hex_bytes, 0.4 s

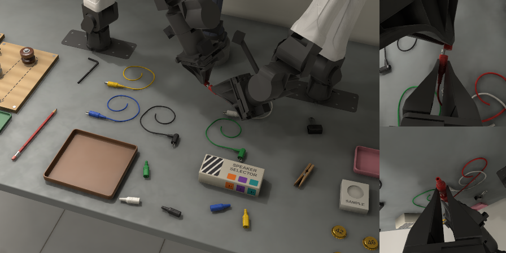R 60 876 986, 46 86 -24, 72 -20 66, 12. L 93 879 956, -70 67 26, 63 40 67, 12. Camera 938, 2 73 69, 100 -3 0

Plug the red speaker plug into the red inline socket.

8018098018018027F7E7A7FE83D8157EB7F67F3FAD
